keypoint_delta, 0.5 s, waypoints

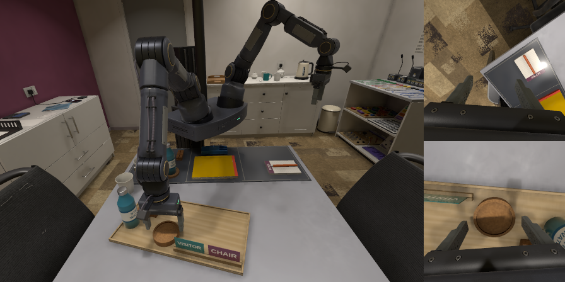R -167 527 438, 0 100 1, -100 0 9, 97. L 484 272 915, -1 100 0, -65 -1 -76, 76. Base. Camera 581, -1 46 89, 100 3 0

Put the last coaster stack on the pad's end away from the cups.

R500501500499501498499501498 L503497500502501499501500500 B500499500
